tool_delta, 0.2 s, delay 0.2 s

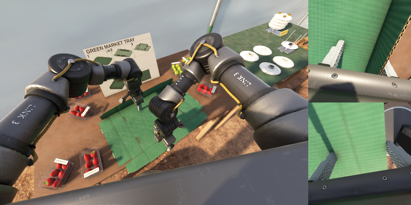R 43 647 216, -2 100 3, 57 4 -82, 103. L -108 644 439, -1 100 1, -57 -1 82, 63. Base. Camera 660, 0 82 58, 100 0 0

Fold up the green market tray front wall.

R501487490502500500497 L499490507501500501501 B500500500
